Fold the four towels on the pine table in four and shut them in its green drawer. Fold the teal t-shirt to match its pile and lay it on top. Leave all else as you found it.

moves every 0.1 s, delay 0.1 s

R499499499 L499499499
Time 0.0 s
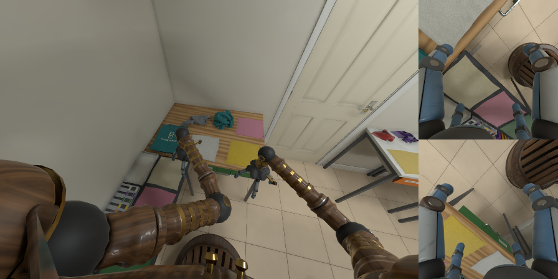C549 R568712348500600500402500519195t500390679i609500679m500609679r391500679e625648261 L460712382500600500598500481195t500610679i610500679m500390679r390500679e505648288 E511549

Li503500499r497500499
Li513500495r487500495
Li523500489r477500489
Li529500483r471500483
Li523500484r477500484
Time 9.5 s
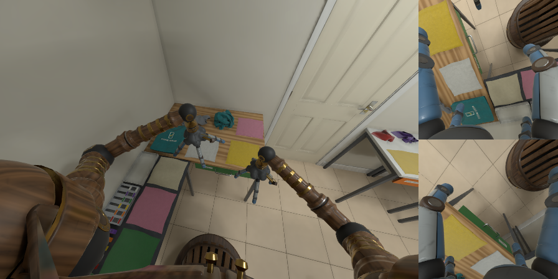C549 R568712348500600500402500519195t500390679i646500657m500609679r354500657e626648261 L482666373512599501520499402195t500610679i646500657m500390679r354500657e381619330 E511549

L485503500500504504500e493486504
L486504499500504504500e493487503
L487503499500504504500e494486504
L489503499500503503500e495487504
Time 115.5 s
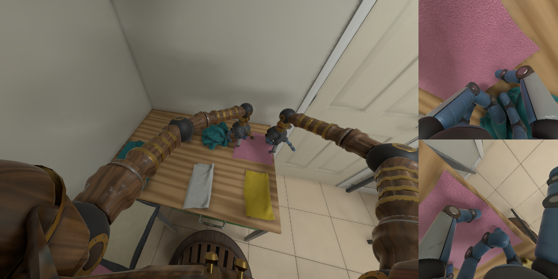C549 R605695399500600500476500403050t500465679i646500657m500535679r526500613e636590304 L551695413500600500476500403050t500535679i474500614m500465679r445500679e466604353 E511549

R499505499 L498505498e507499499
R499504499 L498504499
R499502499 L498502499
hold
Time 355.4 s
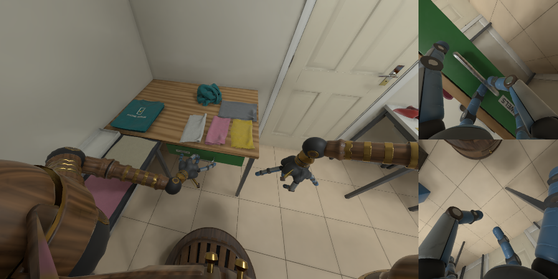C549 R598675329500600500519501598040t500470679i646500657m500530678r354500657e663550268 L477695372534548581490587452006t500511679i616500677m500486679r384500677e362610319 E511549

L496498480494498503500
L496498480494498503500
L496498480494498503500
L496498480494498503500e500496504
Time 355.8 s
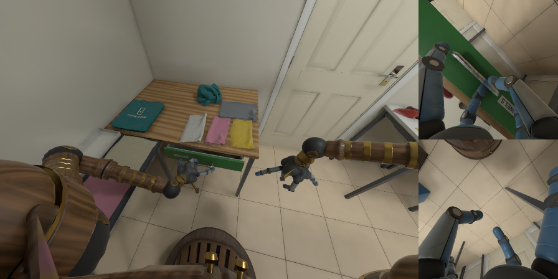C549 R598675329500600499519501598040t500470679i646500657m500530678r354500657e662551268 L476695364530557577487582445006t500512679i616500677m500487679r384500677e362609319 E511549

L496498480494498503500e501496505
L496498480494498503500e499496504
L496498480494498502500e500497502
L496498483494498502500e501498502
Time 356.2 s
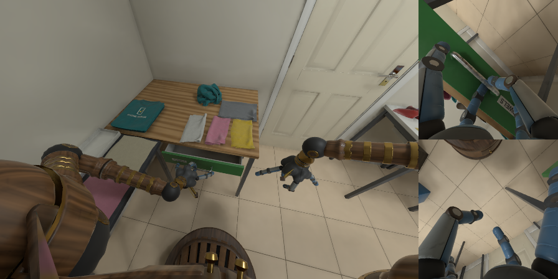C549 R598675329500600499519501598040t500470679i646500657m500530678r354500657e662550268 L474695356526564572486576437005t500512679i616500677m500487679r384500677e362608321 E511549

L497498486495499502500
L498498491497499502500
hold
L499499498500500500500m499521487
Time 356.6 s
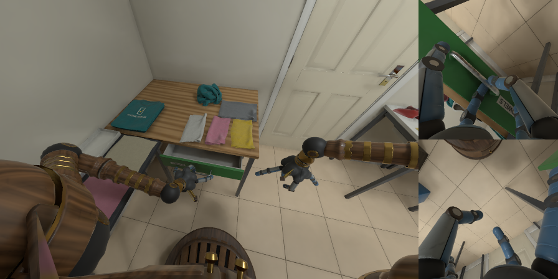C549 R598675330500600499519501598040t500470679i646500657m500530678r354500657e663550268 L473695351523569568485572432005t500513679i616500677m500488678r384500677e362607321 E511549

hold
hold
B496500500
B484500500
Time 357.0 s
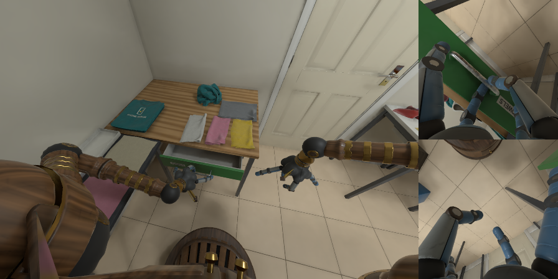C549 R598675329500600499519501598040t500470679i646500657m500530678r354500657e662550268 L473695351523569569485572432005t500513679i616500677m500488678r384500677e362607320 E511549

B468501500
B456502500
B450502500
B450502500
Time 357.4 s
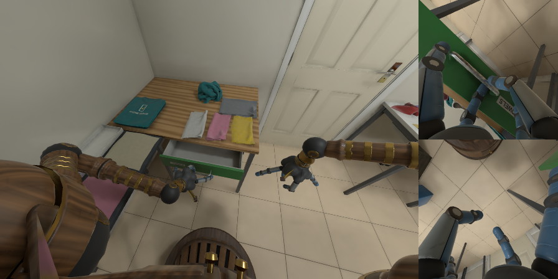C549 R598675329500600499519501598040t500470679i646500657m500530678r354500657e662550264 L473695350523569569485572432006t500513679i616500677m500487679r384500677e361607317 E511549

B458501500
B473501499
B489500500
L500498502t500483490m499519488
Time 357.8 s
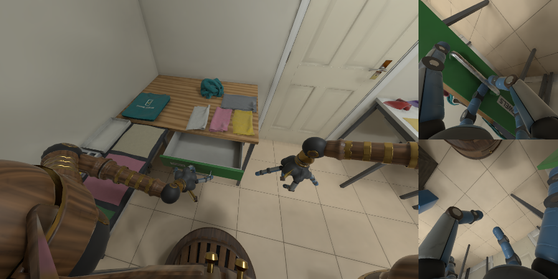C549 R598675331500600500519500598040t500470679i646500657m500530678r354500657e663551271 L473695352523569569485572433005t500513680i616500677m500488678r384500677e362608323 E511549

L500498501
hold
hold
hold
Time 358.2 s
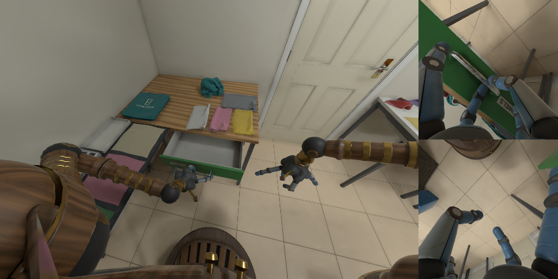C549 R598675329500600499519501598040t500470679i646500657m500530678r354500657e662550268 L473695350523569568485572432005t500513680i616500677m500488678r384500677e362607320 E511549

hold
hold
L500498499 B499500500
B490500500
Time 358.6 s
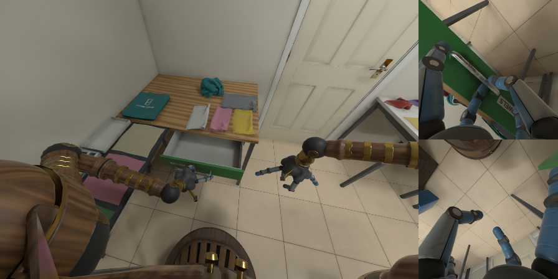C549 R598675329500600499519501598040t500470679i646500657m500530678r354500657e662550268 L473695351523569568485572432005t500513680i616500677m500488678r384500677e362607321 E511549

B475501500
Lt500483489 B462501500
L498497493 B457501500
B462501501
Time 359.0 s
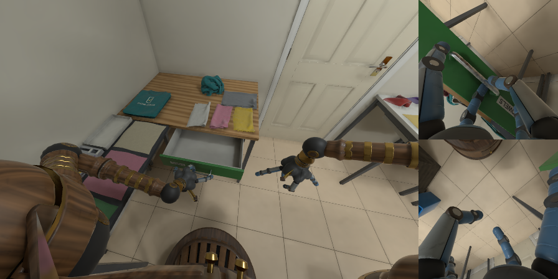C549 R598675328500600499519501598040t500470679i646500657m500530678r354500657e662550264 L473695350523569568485572432006t500513679i616500677m500487679r384500677e361607317 E511549

B477501501
L500498502m499518489
hold
hold
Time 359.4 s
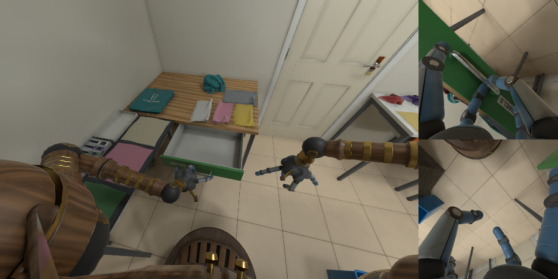C549 R598675331500600500519500598040t500470679i646500657m500530678r354500657e663551270 L473695351523569568485572432005t500514680i616500677m500489678r384500677e362607322 E511549

hold
hold
hold
hold
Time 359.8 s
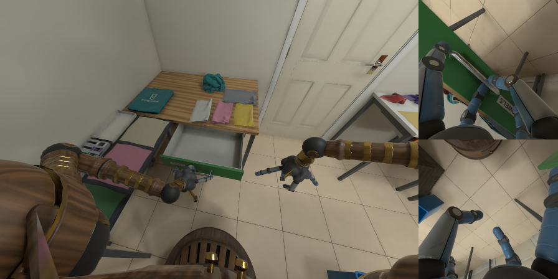C549 R598675329500600500519500598040t500470679i646500657m500530678r354500657e663550268 L473694351523569568485572432006t500514679i616500677m500488678r384500677e362607321 E511549

hold
L500500499t500485491m499514492
Lt500494497m499505497
L499499499t500501500m500499500
